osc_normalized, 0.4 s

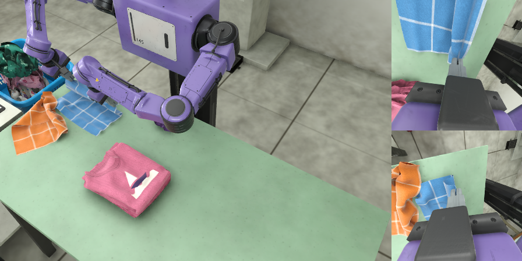R 294 -311 888, -37 0 -93, -93 0 37, 2. L 303 -79 883, -31 -1 -95, -95 -1 31, 2. Base. Camera 924 706 1835, -54 -36 -76, -55 84 0

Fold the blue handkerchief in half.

[0.132, -0.016, -0.035, -0.003, 0.219, -0.001, 1.00, 0.127, -0.012, -0.045, 0.007, 0.245, 0.001, 1.00, 0.000, 0.000, 0.000]
